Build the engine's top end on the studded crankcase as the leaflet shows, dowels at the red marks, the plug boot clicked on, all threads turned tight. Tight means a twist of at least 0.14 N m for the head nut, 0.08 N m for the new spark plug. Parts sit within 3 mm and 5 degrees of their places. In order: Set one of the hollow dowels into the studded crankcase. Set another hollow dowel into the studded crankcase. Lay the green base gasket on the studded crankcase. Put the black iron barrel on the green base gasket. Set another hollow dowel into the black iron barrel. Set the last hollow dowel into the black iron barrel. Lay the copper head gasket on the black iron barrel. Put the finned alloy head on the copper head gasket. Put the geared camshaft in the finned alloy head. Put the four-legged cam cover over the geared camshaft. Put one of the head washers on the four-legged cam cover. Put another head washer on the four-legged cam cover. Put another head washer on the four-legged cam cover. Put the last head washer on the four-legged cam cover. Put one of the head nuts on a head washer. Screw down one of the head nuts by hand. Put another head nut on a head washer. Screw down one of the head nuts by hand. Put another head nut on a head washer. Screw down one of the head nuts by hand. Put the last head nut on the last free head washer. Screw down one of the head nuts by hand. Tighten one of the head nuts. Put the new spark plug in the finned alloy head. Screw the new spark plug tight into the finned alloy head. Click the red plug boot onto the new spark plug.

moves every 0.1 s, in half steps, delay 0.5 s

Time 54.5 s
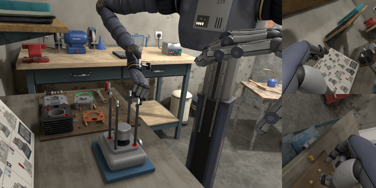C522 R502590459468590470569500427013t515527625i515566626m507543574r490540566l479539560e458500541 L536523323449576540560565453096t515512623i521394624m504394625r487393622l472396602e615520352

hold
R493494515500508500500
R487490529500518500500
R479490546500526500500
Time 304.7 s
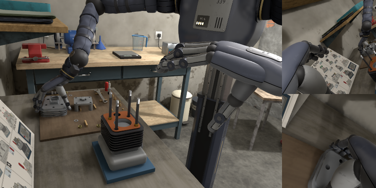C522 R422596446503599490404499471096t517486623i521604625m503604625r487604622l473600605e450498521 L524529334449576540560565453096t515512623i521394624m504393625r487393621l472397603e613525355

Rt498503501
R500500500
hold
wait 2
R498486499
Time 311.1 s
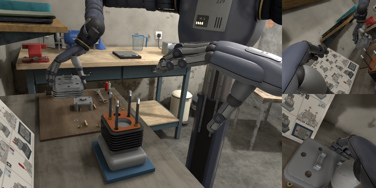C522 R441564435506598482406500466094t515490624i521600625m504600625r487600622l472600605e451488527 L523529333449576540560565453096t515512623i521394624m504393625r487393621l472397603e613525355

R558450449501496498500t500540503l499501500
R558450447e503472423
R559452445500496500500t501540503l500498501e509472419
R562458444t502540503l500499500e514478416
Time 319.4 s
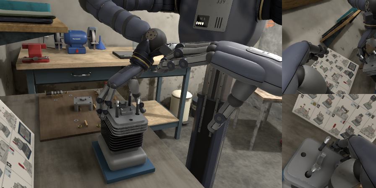C522 R494566389507598484409500459096t515485622i521606624m504606626r487605622l472604603e458494461 L524529334449576540560565453096t515512623i521394624m504393625r487393621l472397603e613525355

hold
hold
Rt500501501
hold
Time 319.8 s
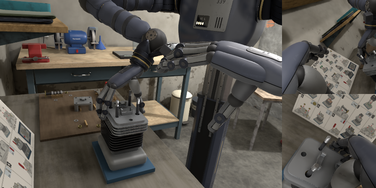C522 R494567389507598484409500459096t515488623i521605624m504606626r487606621l472604602e458494461 L524529333449576540560565453096t515512623i521394624m504393625r487393621l472397603e613525355

R498500499
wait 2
R498484499
R498464499
R500448500t499503501e494464505
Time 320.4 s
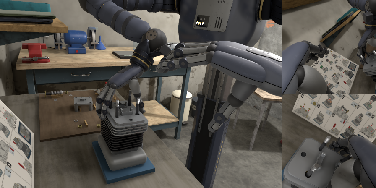C522 R494567389507598484409500459096t515487623i521606624m504606626r487606621l472604602e458494461 L524529334449576540560565453096t515512623i521394624m504393625r487393621l472397603e613525355

R502442501t500501500e494458505
R502450501t500499500
R502464501
R500480500
Rt500499500
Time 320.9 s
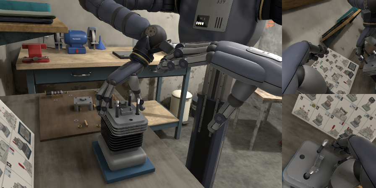C522 R493563389507598484409499459096t515488623i521606624m504606626r487606621l472604602e458492461 L524529333449576540560565453096t515512623i521394624m504393625r487393621l472397603e613525355

hold
hold
R502490501
R502478501
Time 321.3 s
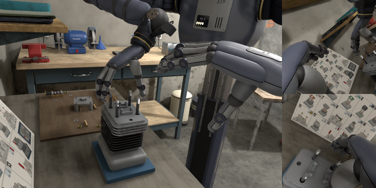C522 R493553389507598483409499459096t515489623i521606624m504606625r487606621l472604602e457485462 L524529334449576540560565453096t515512623i521394624m504393625r487393621l472397603e613525355

R500476500
R500480500
R500488500
hold
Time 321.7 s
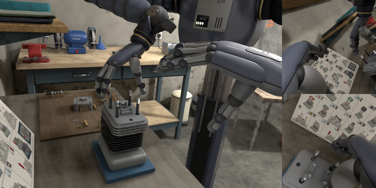C522 R493552389507598484409500459096t515488623i521606624m504606625r487606621l472604602e457485462 L523529333449576540560565453096t515512623i521394624m504393625r487393621l472397603e613525355

hold
hold
Ri499500500m500494500r501499501
Ri497500500m500470495r500478501l501492504
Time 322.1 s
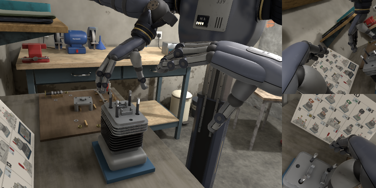C522 R494547389507598484409500459096t515488623i521606624m504606625r487606621l472604602e457483462 L524529333449576540560565453096t515512623i521394624m504393625r487393621l472397603e613525355

Ri495500500m501447475r501447486l503464506
Rm502449459r502440460l507440486
Ri497500500m502470457r502460447l506447460
Rr502486463l507475454
Rr501498486l502496472
Rm500500496r501500498l500500488
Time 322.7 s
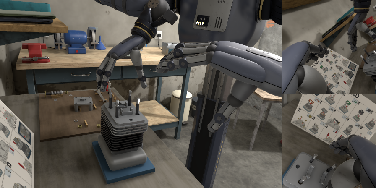C522 R494547389507598484409500459096t515488623i520606624m504595625r487601623l472602604e457482463 L524529333449576540560565453096t515512623i521394624m504393625r487393621l472397603e613525355

R497500503r500500498l500500496
R487500515m500500499
R476500530502498501500t500501501i500498501r500500497
R459500552t500501500i500499500e476486557
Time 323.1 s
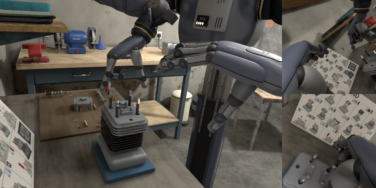C522 R494547389507598484409500459072t515488623i515606624m506544578r490540572l480538572e457482463 L524529333449576540560565453096t515512623i521394624m504393625r487393621l472397603e613525355

R445502569504500501500i500499500
R438502579504502501500
R434506582503502503500
R433510582503500503500e481500609
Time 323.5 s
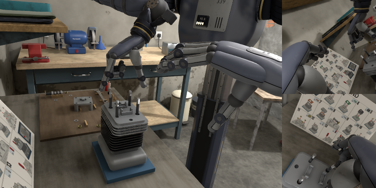C522 R492547390507598484409500459072t515488623i515606624m506544574r490540568l479539560e456483464 L524529333449576540560565453096t515512623i521394624m504393625r487393621l472397603e613525355

R433514580504500501500t500501501e488500612
R432518577504500501500e496506612
R431522575i500499501e505512611
R429528574504500501500e512516609
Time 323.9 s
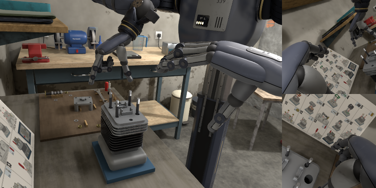C522 R482547404506599486409500458071t515488623i515604624m506544574r490540567l479539560e450481480 L524529333449576540560565453096t515512623i521394624m504393625r487393621l472397603e613525355

R431530575e520514605
R431530573503500503500e524514598
R433530573t500501500i500499500e529514589
R434534576504502501500e533512582
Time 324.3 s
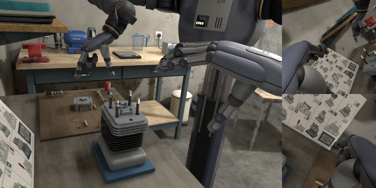C522 R469550419505599488409499459070t515489623i515605624m506544574r490540567l479539560e447482505 L524529333449576540560565453096t515512623i521394624m504393625r487393621l472397603e613525355

R434534576504502501500
R434532576505500504500
R436534576505500504500
R439534575503502503500
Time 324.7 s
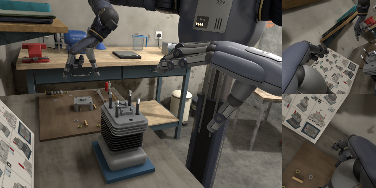C522 R453556436504599490409500458069t515490624i515604624m506544574r490540567l479539560e451485528 L523529334449576540560565453096t515512623i521394624m504393625r487393621l472397603e613526355

R439536575503502503500i500499500
R436536576505500504500
R438536577t500501501i500499501
R439536575504500501500
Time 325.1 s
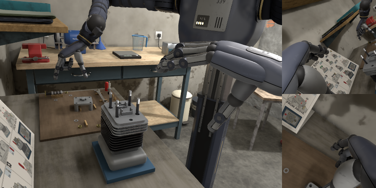C522 R437564454502600493409499458067t515491624i515603624m506544574r490540567l479539560e459487544 L524529334449576540560565453096t515512623i521394624m504393625r487393621l472397603e613525355

R442538572504502501500
R452540560503502503500
R465540544
R480538523
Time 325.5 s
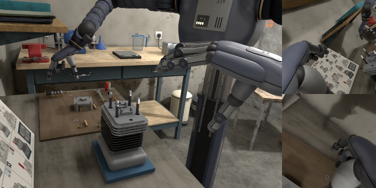C522 R423572471500600497409499459067t515491624i515602624m506544574r490540567l479539560e465488553 L524529334449576540560565453096t515512623i521394624m504393625r487393621l472397603e613525355

R493534508
R497520501
R500506500
hold
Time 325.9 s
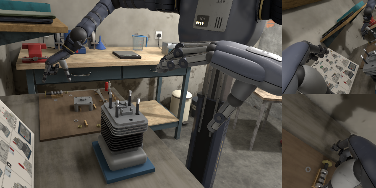C522 R412579485500600499409499459066t515492624i515601625m506544574r490540567l479539560e468488556 L524529334449576540560565453096t515512623i521394624m504393625r487393621l472397603e613525355

hold
R494512505
R487526507
R486532506
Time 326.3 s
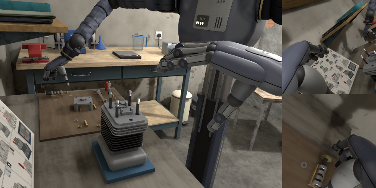C522 R408587490499600499409499459065t515492624i515601625m506544574r490540567l479539560e465489553 L523529333449576540560565453096t515512623i521394624m504393625r487393621l472397603e613525355

R488532505
R492528504
R497522503
hold
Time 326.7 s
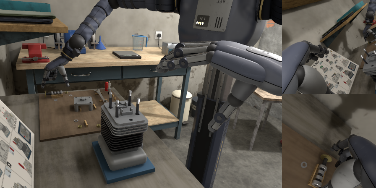C522 R408588490499600499409498459065t515492624i515601625m506544574r490540567l479539560e465489553 L524529334449576540560565453096t515512623i521394624m504393625r487393621l472397603e613525355

R500502500
R500500500
Rt500505500i500495500
hold
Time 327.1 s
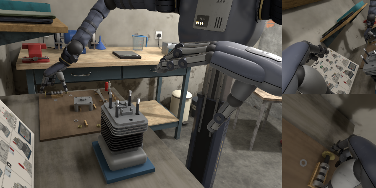C522 R405595492499600499409499459065t515492624i515601625m506544574r490540567l479539560e462491548 L523529333449576540560565453096t515512623i521394624m504393625r487393621l472397603e613525355

Rt500505500i500495500
Rt500504500i500495500
Rt500505500i500495500
Rt500505500i500495500
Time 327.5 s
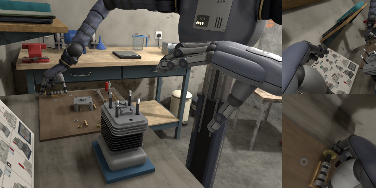C522 R405597492499600499409499459065t515492624i515601625m506544574r490540567l479539560e461491547 L524529334449576540560565453096t515512623i521394624m504393625r487393621l472397603e613525355

Rt500505500i500495500
Rt500505500i499500500
Rt500507501i500493501m500500499r500501499l500501499
Rt500515500i501484500m500500497r500500497l500500498
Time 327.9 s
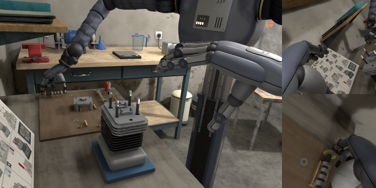C522 R405597492499600499409499459056t515498624i515594625m506544574r490540567l479539560e461491547 L524529334449576540560565453096t515512623i521394624m504393625r487393621l472397603e613525355

Rt501522499i502475499l501500497
Rm500500497r500500497l501500497
Rt500522499m500500497r500500497
Rm500500497r500500497l500500497
Rm500500497r500500497
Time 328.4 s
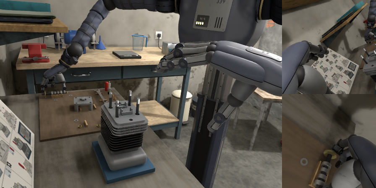C522 R405597492499600499409499459049t515503624i515591625m506544574r490540566l479539560e461491547 L524529334449576540560565453096t515512623i521394624m504393625r487393621l472397603e613525355

hold
Rt502522499m500500497r500500497l500501498
R503490499
R503474497m500500497r499501498l500501498
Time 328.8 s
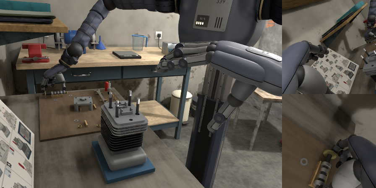C522 R405597492499600500409499459047t515504625i515589626m506544570r490540563l479539556e461491547 L524529334449576540560565453096t515512623i521394624m504393625r487393621l472397603e613525355

R512460487
R528454471
R542452452m500501499r500501499l500501499
R553450439
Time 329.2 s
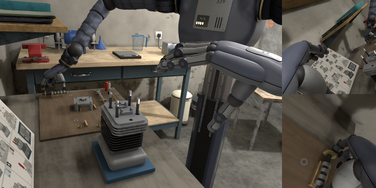C522 R405597492499600499409499459047t515504625i515589626m506544567r491540559l479539554e461491547 L524529334449576540560565453096t515512623i521394624m504393625r487393621l472397603e613525355

R559448432
R563450427503504499500r500501499l500501500
R563454425503508499500
R564460424502512501500
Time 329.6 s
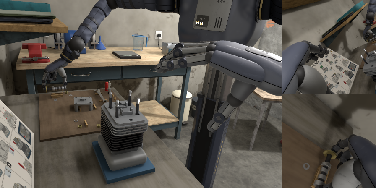C522 R409588487499600499409498459047t515504625i515589626m506544564r490541558l479540552e464490551 L523529334449576540560565453096t515512623i521394624m504393625r487393621l472397603e613525355

R565466420502518501500
R564470417504522501500
R564472417504524501500
R566472418506528500500e456506379
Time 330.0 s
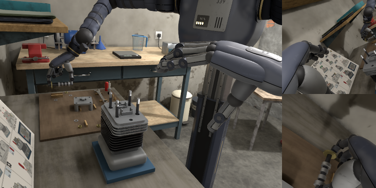C522 R422577472499600500408499461048t515504625i515589626m506545563r490542556l478542551e463489551 L524529334449576540560565453096t515512623i521394624m504393625r487393621l472397603e613525355

R567472420506534500500e463502365
R566468422506538500500e476502356
R566466424508540500500e488504356
R568464425509542499500e501500356
